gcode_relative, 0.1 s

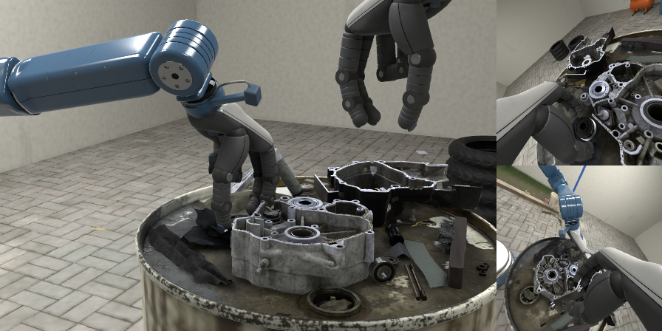R 598 -424 236, -3 -7 -100, 45 89 -7, 45, tips 22 33 176, 33 100 178, 9 100 178, -14 57 94, -30 55 85. L 651 -187 45, -7 0 -100, -99 12 7, 73, tips 21 -19 177, 34 -114 178, 9 -114 178, -15 -57 94, -30 -55 85. Camera -121 -595 366, 86 44 -27, 46 -89 0

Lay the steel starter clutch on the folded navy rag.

T1 G91 G1 X0.0 Y0.0 Z0.0 A0.0 B0.0 C0.0 S45.4
T2 G91 G1 X0.0 Y0.0 Z0.0 A0.0 B0.0 C0.0 S72.8
